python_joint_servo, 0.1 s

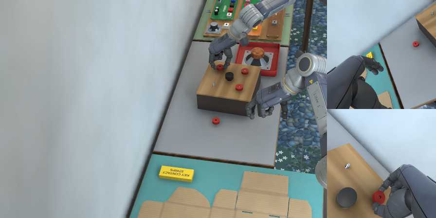R joints 44 84 -90 91 58 -63 47, 586 -170 98, 0 0 -100, 99 11 0, 11, tips 14 28 124, 15 65 125, 7 44 65, -10 41 57, -22 41 52. L joints 57 82 -66 130 64 -99 62, 402 184 191, 0 0 -100, -100 0 0, 84, tips 15 3 125, 24 -96 125, 7 -96 125, -10 -40 66, -21 -39 59. Torso joints 512. Base. Camera 424 1342 1288, 19 -71 -67, -98 -17 -10
right.servo_j([0.764, 1.471, -1.564, 1.590, 1.008, -1.103, 0.826])
right.gripper.move(0.011)
right.move_thumb(0.014, 0.028, 0.124)
right.move_index(0.015, 0.065, 0.125)
right.move_middle(0.007, 0.044, 0.065)
right.move_ring(-0.010, 0.041, 0.057)
right.move_little(-0.022, 0.041, 0.052)
left.servo_j([1.002, 1.428, -1.146, 2.272, 1.120, -1.733, 1.088])
left.gripper.move(0.084)
left.move_thumb(0.015, 0.003, 0.125)
left.move_index(0.024, -0.096, 0.125)
left.move_middle(0.007, -0.096, 0.125)
left.move_ring(-0.010, -0.040, 0.066)
left.move_little(-0.021, -0.039, 0.059)
torso.move(0.512)
base.move(0.000, 0.000, 0.000)

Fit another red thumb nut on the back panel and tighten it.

right.servo_j([0.628, 1.488, -1.576, 1.573, 0.860, -1.382, 1.327])
right.gripper.move(0.000)
right.move_thumb(0.017, 0.040, 0.121)
right.move_index(0.017, 0.052, 0.121)
right.move_middle(0.007, 0.044, 0.063)
right.move_little(-0.021, 0.041, 0.051)
left.servo_j([1.003, 1.429, -1.142, 2.271, 1.123, -1.734, 1.087])
left.move_thumb(0.015, 0.003, 0.124)
left.move_ring(-0.010, -0.040, 0.067)
left.move_little(-0.021, -0.039, 0.060)
torso.move(0.511)
